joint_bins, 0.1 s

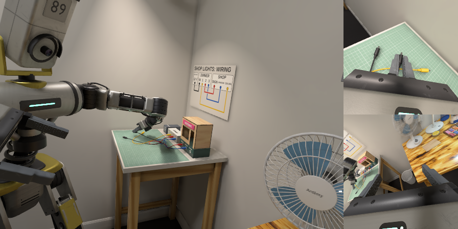R joints 28 36 5 144 -102 88 27, 370 -135 1090, 55 72 -43, 64 -69 -32, 110. L joints 84 36 114 84 37 52 87, -13 652 861, -78 0 -63, 0 100 0, 11. Torso joints 373. Base. Camera 704 -347 1256, -41 88 -21, 89 44 9

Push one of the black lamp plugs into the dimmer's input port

128 128 128 128 128 128 128 255 133 123 127 137 129 115 118 1 128 128 128 128
